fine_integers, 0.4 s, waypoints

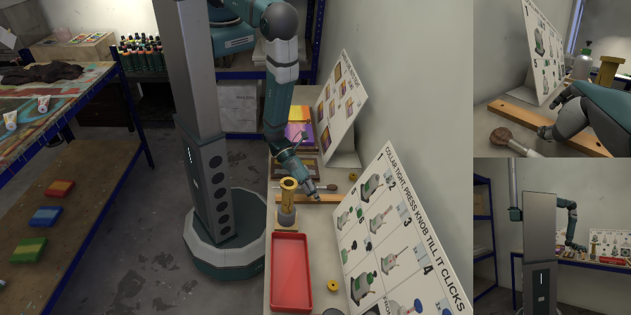R 64 -521 38, 35 -50 -79, -55 -79 26, 26, tips 15 18 124, 15 75 126, 7 43 74. Base. Camera -454 -963 735, 37 68 -64, 85 -52 -6
6449,-52095,3787,25445,-6792,6927,2594,1504,1827,12439,1516,7534,12567,664,4310,7422,0,0,0

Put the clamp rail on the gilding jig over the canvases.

6482,-52053,1860,25396,-6783,6997,2598,1514,1806,12440,1519,7540,12565,661,4310,7399,7,0,1
